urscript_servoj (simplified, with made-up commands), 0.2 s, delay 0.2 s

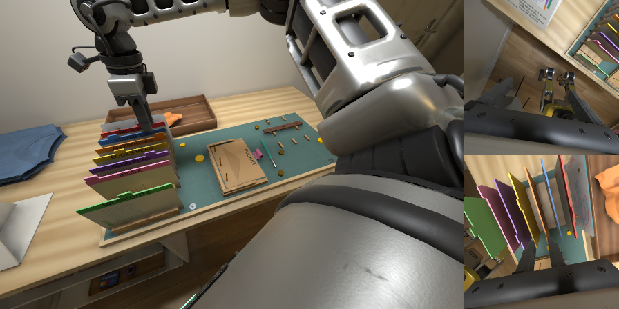R joints 119 26 -116 85 -58 79 -14, 481 -105 194, -3 8 -100, 90 -43 -6, 25. L joints 157 56 -115 112 135 -107 54, 298 249 363, 0 0 -100, 0 -100 0, 110. Torso joints 357. Base. Head -41 48. Camera 100 -52 429, 51 -45 -74, -66 -75 0
right: servoj([2.0769, 0.4460, -2.0178, 1.4851, -1.0188, 1.3778, -0.2357])
right: rq_move(198)
left: servoj([2.7389, 0.9816, -2.0110, 1.9496, 2.3476, -1.8738, 0.9459])
left: rq_move(0)
set_torso([0.357])
set_base([0.000, 0.000, 0.0000])
set_head([-0.7225, 0.8296])

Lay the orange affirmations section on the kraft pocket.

right: servoj([2.0358, 0.3451, -2.0364, 1.4204, -1.0859, 1.3660, -0.2692])
left: servoj([2.7387, 0.9838, -2.0113, 1.9497, 2.3476, -1.8740, 0.9449])
set_base([0.000, 0.000, 0.0003])
